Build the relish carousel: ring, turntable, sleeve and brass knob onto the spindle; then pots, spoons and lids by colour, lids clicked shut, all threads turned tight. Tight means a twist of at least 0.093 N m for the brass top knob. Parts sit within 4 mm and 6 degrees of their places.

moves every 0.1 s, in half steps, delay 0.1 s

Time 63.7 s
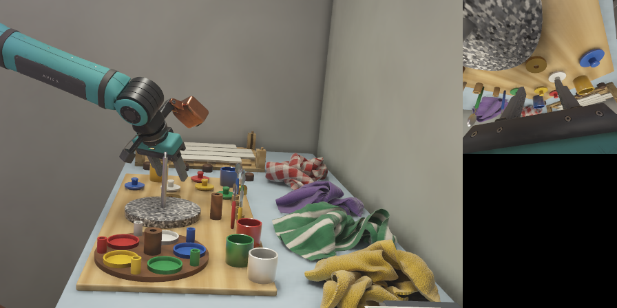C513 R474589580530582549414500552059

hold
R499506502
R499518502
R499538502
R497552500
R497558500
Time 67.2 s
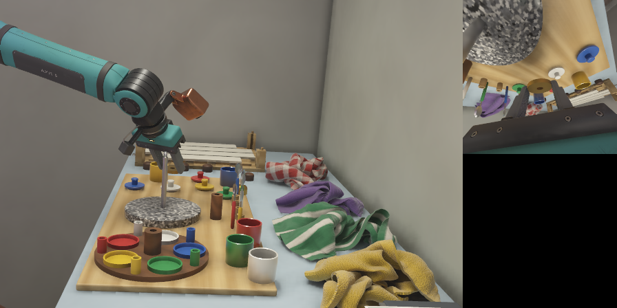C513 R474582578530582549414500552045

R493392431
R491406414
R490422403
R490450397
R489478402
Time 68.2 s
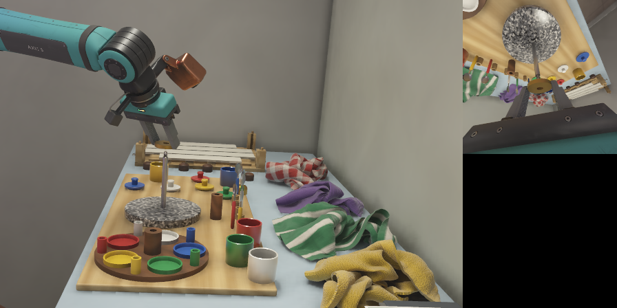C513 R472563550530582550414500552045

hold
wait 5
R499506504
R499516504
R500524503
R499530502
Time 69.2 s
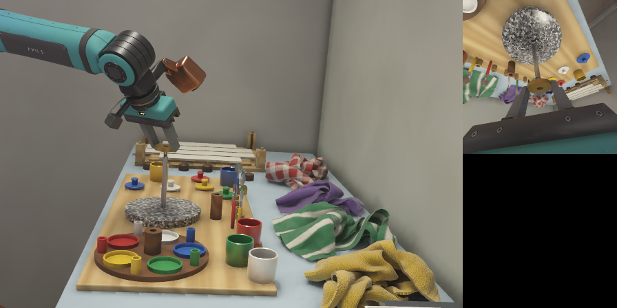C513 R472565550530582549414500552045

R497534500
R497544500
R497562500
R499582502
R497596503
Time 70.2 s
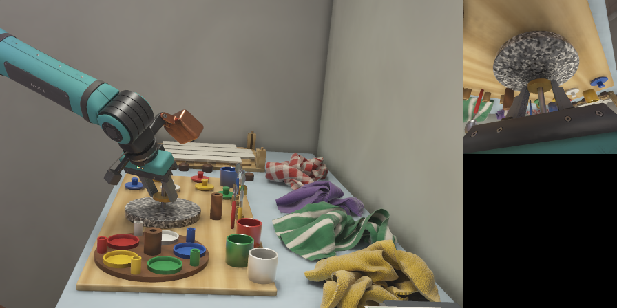C513 R472594550530582549414500552045

R497518500
hold
R499500502
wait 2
R499500502500500500514
hold
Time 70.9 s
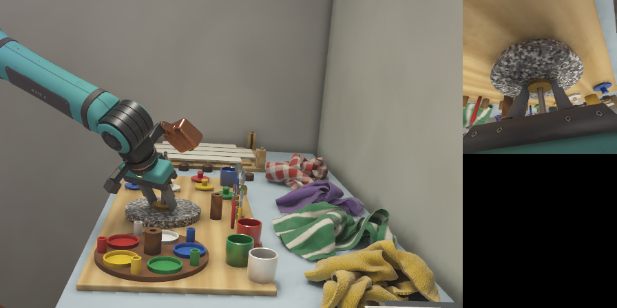C513 R472598550529582549414500552045

hold
hold
R499492502
R497480500
R497462482
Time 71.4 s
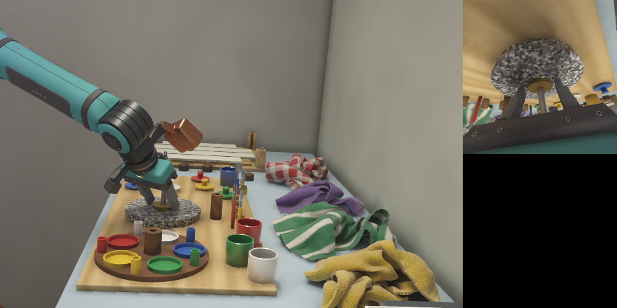C513 R472598550529582549414500552059

R497444451
R499438413
R500444388
R501454371
R501464362
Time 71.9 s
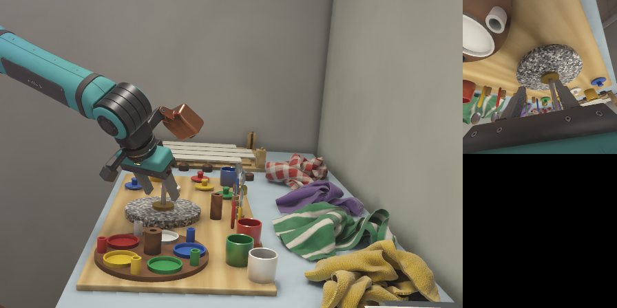C513 R472587536529582549414500552059

R500472359500500500487
R499480358
R499490361
R500500367
R499512389
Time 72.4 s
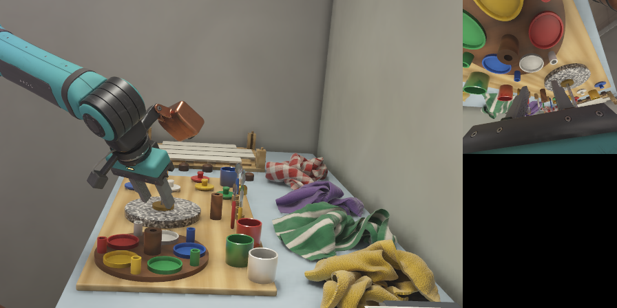C513 R473583507529582549414500552046

R499520423
R498520456
hold
hold
hold
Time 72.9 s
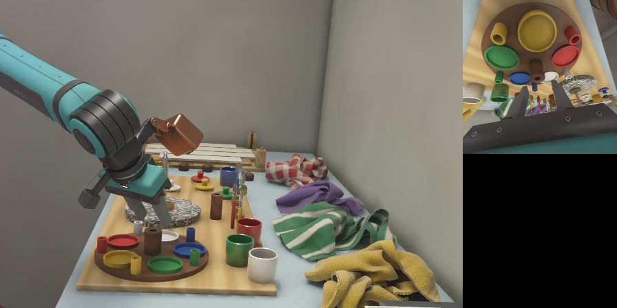C513 R473587493529582549414500552046

hold
R499506502
R499516502
R499530502
R499538502
R499534502
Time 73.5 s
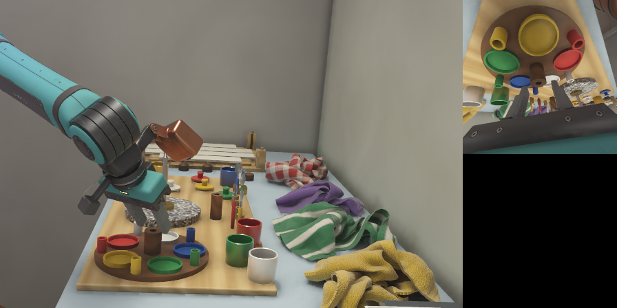C513 R473590493529582549414500552046

R499524502
hold
hold
R499500502
R499500502500500500460
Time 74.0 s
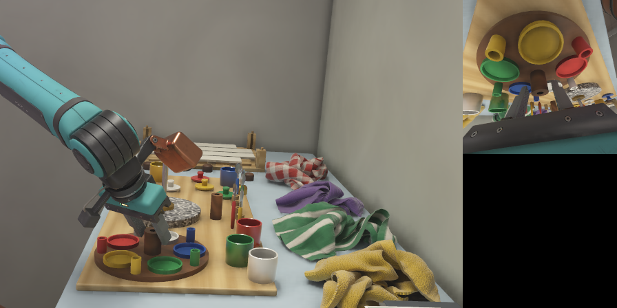C513 R473595493529582549414500552046

R499498502500500500460
R497498503500500500464
hold
R497494503
R497482503
R497464503500502500500
R499428504498512499500
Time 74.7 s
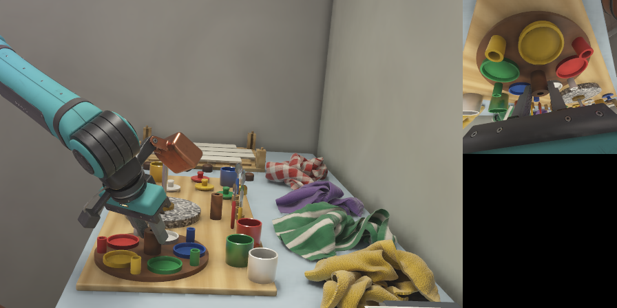C513 R473595493529582549414500552032

R499396510498524499500
R502370525498536499500
R501364543500544500500
R501368564501548498500
R500378581500550497500
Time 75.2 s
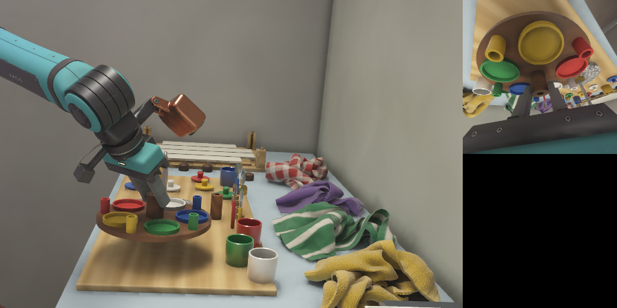C513 R474575496537582543425500566032

R499392598500552497500
R498406611498552499500
R498422621501550498500
R496440630501550498500
R496458635501550498500
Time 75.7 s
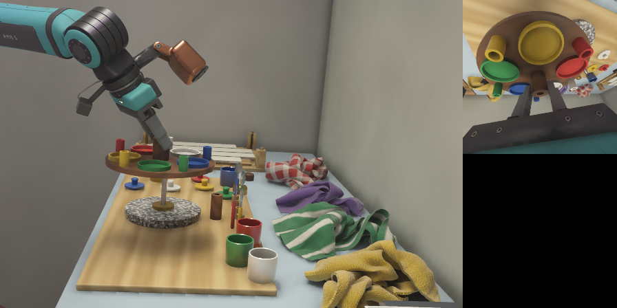C513 R474555516550582526453500588032

R495476640498550499500
R495498634498548499500
R494516623501544498500
R494528591501536498500
R497530557501526498500
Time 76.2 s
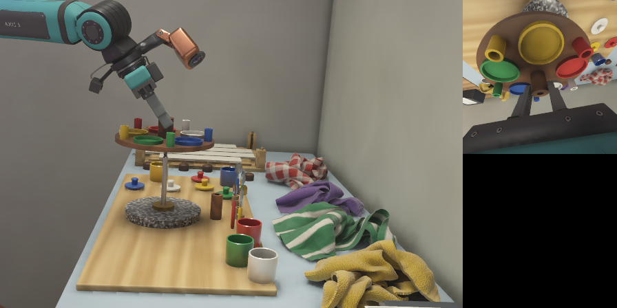C513 R473551542556582507487501599032

R498522527
R497510510
R496502505500502500500
hold
R497496500
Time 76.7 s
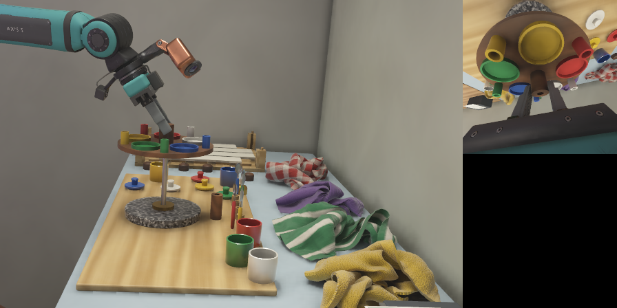C513 R473556550557582501498500600032

hold
hold
hold
R498496499
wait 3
R497504500
R497512500
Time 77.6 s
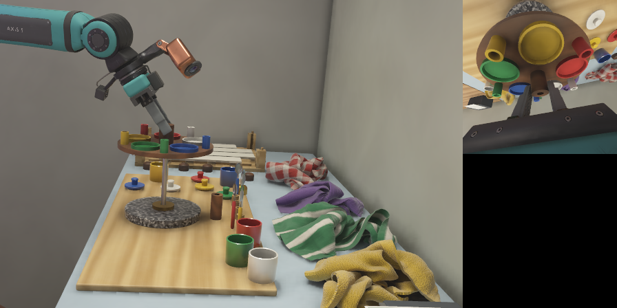C513 R473556550557582501499500600032

R497522500
R497528500
R497532500
R497540500
R497556500
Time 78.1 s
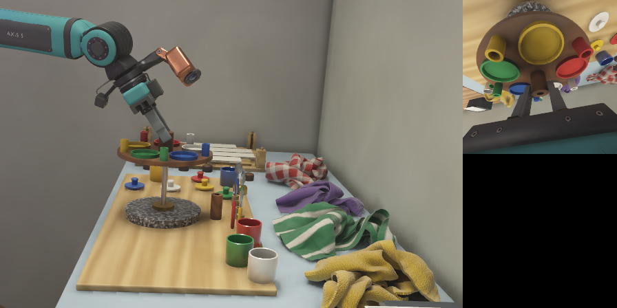C513 R473561549557582501499500600032

R497574500
R497590500
R497596500
R497590500
R497576500
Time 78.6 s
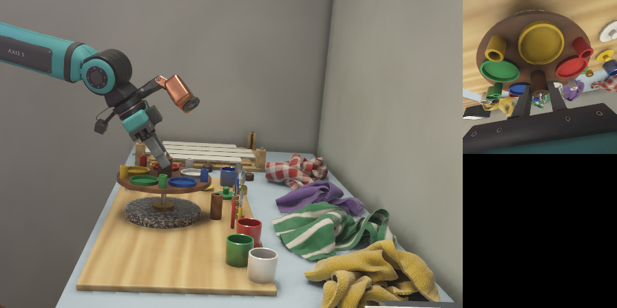C513 R473579549557582501499500600032

R497552500
R496532502
R497514500
hold
hold
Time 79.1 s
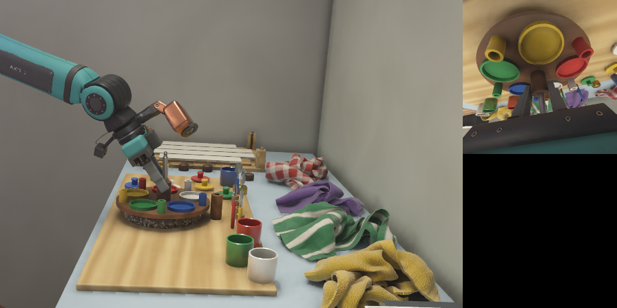C513 R473588549557582501499500600032

R499498502
hold
hold
R499500502500500500514
hold
hold
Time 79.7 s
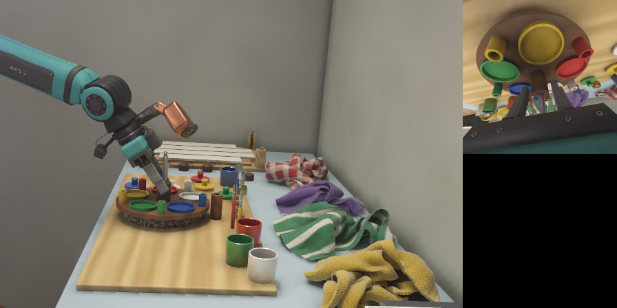C513 R473588549557582501499500600046

hold
R497490500
R497478500500500503500
R507460501500500513500
R524444499499502526500
R550444500500502537500
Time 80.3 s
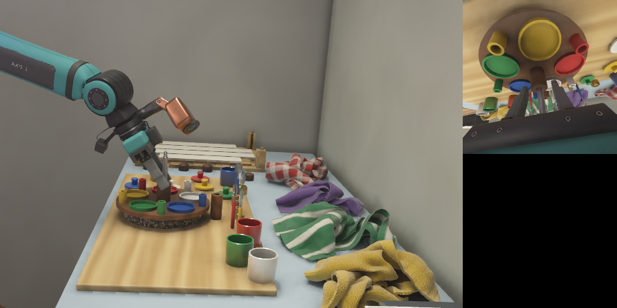C513 R473585550554584501499500600046

R571456499500502544500
R585478501500502547492
R592498502501502548500
R591516501501504548500
R588530501501504548500
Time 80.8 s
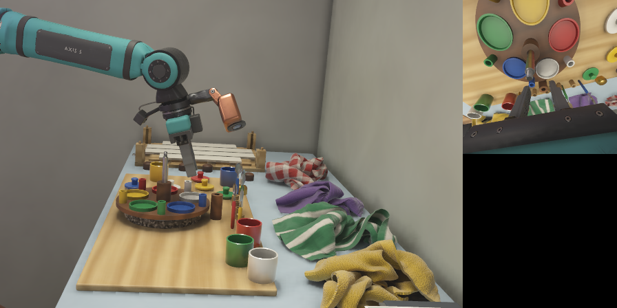C513 R489579550526597500500500600038

R571538502499502541500
R547540500500502531500
R522530502500500521500
R507516501
hold
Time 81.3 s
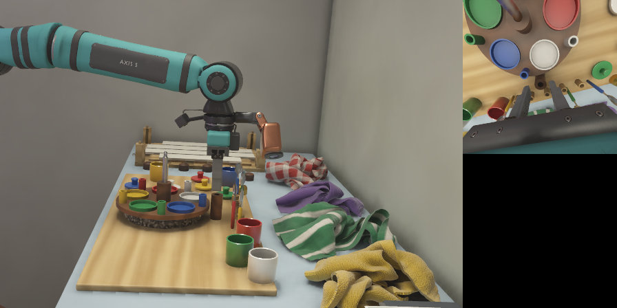C513 R501586550501600500502500600038

hold
hold
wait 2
R499508502
R499518502
R499532502
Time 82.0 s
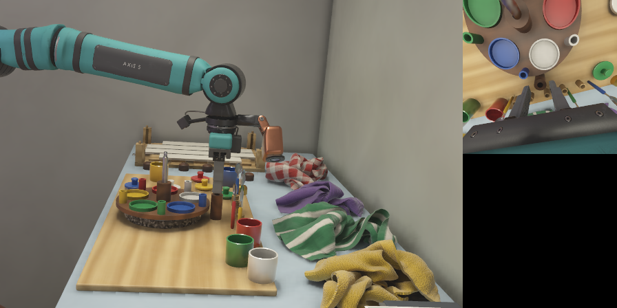C513 R501588550500600500501500600038

R499538502
R497534500
R496524502
R497512500
hold
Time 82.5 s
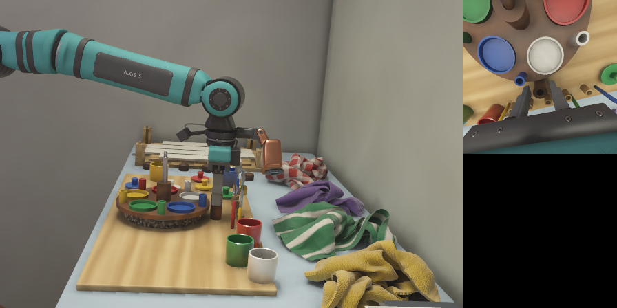C513 R501595550500600500501500600038

R499500502
R499498502500500500462
hold
hold
hold
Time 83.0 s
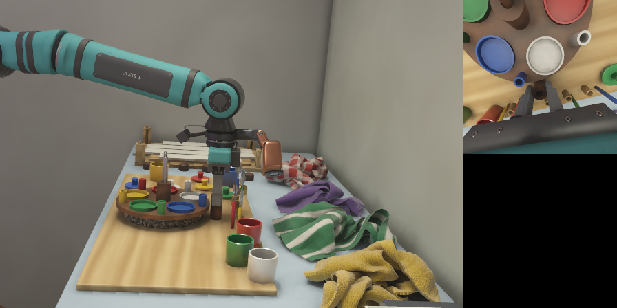C513 R501595550500600500501500600025

R497494500
R497484500
R497468500
R499440502
R496410502
R486388501
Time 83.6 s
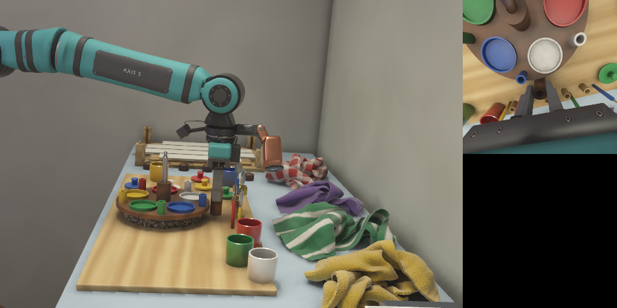C513 R501589550500600500501500600025

R470376501
R452376501
R433382502
R413394501
R401408500
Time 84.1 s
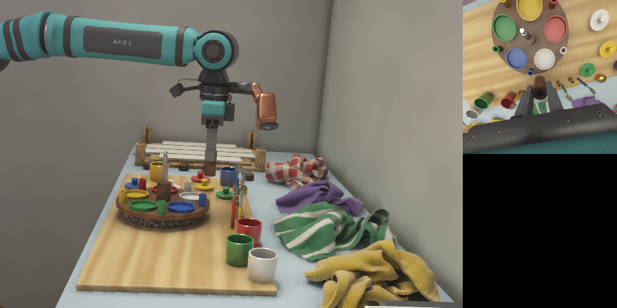C513 R495568550500600500501500600025

R392430501
R395454501
R416484500
R445502501
R473510501
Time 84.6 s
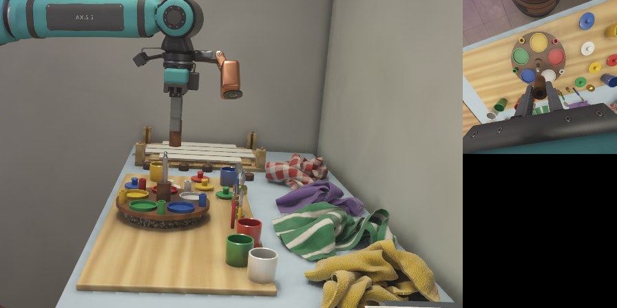C513 R475555549500600500501500600025

hold
R494500500
hold
hold
hold
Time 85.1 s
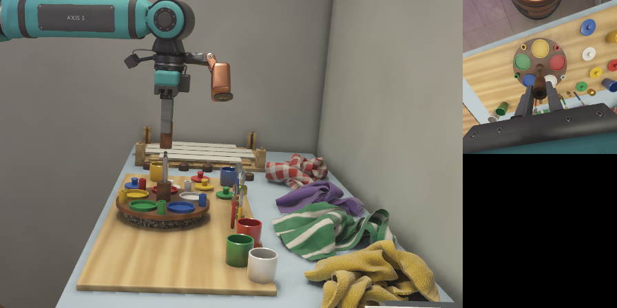C513 R471556549500600500501500600025

R499508502
R499518502
R499528502
R497534500
R497542500
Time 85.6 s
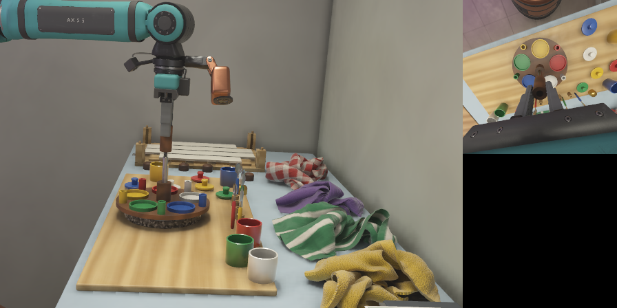C513 R472559549500600500501500600025

R497552500
R499564502
R499570502
R499560502
R497542500
